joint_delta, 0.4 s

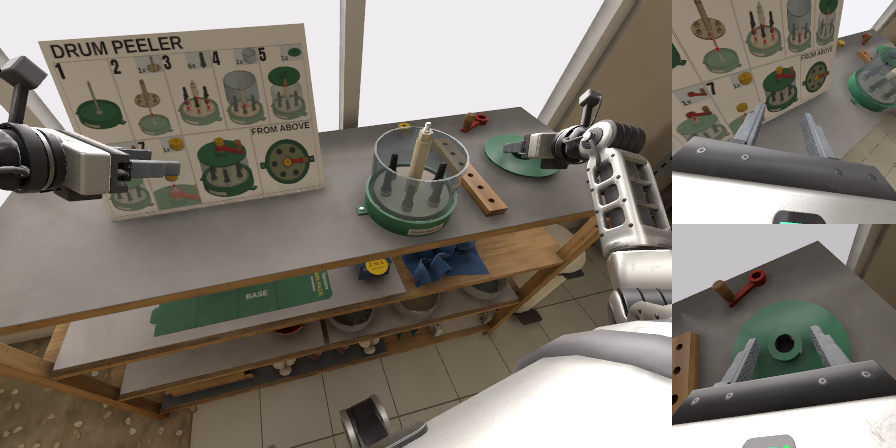R joints 4 42 34 79 -136 54 -14, 466 -656 29, 75 -30 -59, -38 -93 0, 72. L joints 71 50 -71 108 -106 43 8, 533 83 156, 52 -63 -57, -77 -64 0, 52. Torso joints 326. Base. Head -23 49. Camera 112 -30 416, 60 -25 -76, -39 -92 0

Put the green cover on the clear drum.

R499500499501497499500462 B500500500
